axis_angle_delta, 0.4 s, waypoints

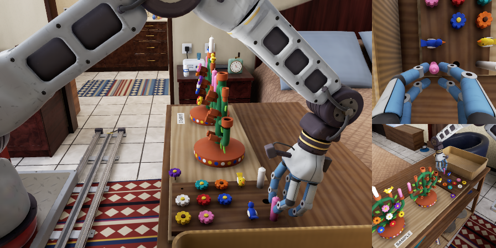R 885 81 67, -25 0 -97, 0 100 0, 15, tips 18 -15 146, 18 16 147, -18 16 146, -18 -16 146. Base. Camera 652 -433 512, 3 90 -42, 100 -4 -1

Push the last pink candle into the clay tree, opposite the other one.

position: 0.0 0.0 0.1; gripper: 0.0; thumb: 0.0 1.3 -0.6; index: 0.0 -2.0 -0.8; middle: 0.0 -2.0 -0.9; ring: 0.0 2.0 -0.9
base: 0.0 0.0 0.0
